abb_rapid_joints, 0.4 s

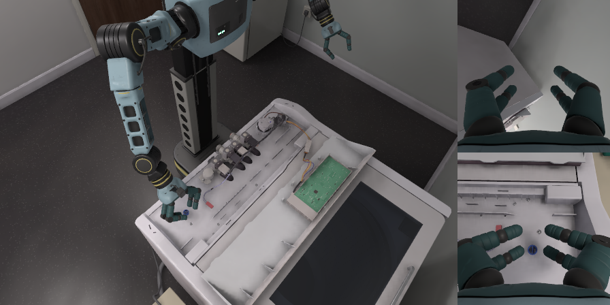R joints -33 132 -34 97 -101 -23 -43, 474 -552 1018, 67 2 -74, 3 -100 0, 27, tips 19 -22 109, 19 22 109, -19 22 109, -19 -22 109. L joints 63 115 -100 128 -158 10 102, 400 439 1016, 76 -7 -65, 55 60 58, 60, tips 19 38 131, 19 -38 131, -19 -38 131, -19 38 131. Torso joints 812. Camera 776 -726 1902, -35 40 -84, 73 68 2
T_ROB_R: MoveAbsJ [-32.8,131.6,-33.6,97.1,-101.0,-23.1,-43.3], vmax, fine, tool0;
T_ROB_R: g_MoveTo 27.4;
T_ROB_R: Set_thumb [18.6,-21.8,109.2];
T_ROB_R: Set_index [18.6,21.7,109.1];
T_ROB_R: Set_middle [-18.6,22.0,109.1];
T_ROB_R: Set_ring [-18.6,-22.0,109.4];
T_ROB_L: MoveAbsJ [62.8,115.1,-100.5,128.0,-158.2,10.5,101.6], vmax, fine, tool0;
T_ROB_L: g_MoveTo 59.8;
T_ROB_L: Set_thumb [18.6,38.2,131.2];
T_ROB_L: Set_index [18.6,-37.8,131.2];
T_ROB_L: Set_middle [-18.6,-37.5,131.1];
T_ROB_L: Set_ring [-18.6,37.6,131.0];
Set_torso [812.2];

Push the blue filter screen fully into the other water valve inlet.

T_ROB_R: MoveAbsJ [-33.5,129.7,-32.2,96.8,-100.1,-21.9,-45.6], vmax, fine, tool0;
T_ROB_R: g_MoveTo 27.3;
T_ROB_R: Set_thumb [18.6,-21.8,109.1];
T_ROB_R: Set_index [18.6,21.8,109.0];
T_ROB_R: Set_middle [-18.6,22.0,109.0];
T_ROB_R: Set_ring [-18.6,-22.1,109.3];
T_ROB_L: g_MoveTo 60.4;
T_ROB_L: Set_thumb [18.6,38.4,131.2];
T_ROB_L: Set_index [18.6,-37.7,131.2];
T_ROB_L: Set_middle [-18.6,-37.6,131.0];
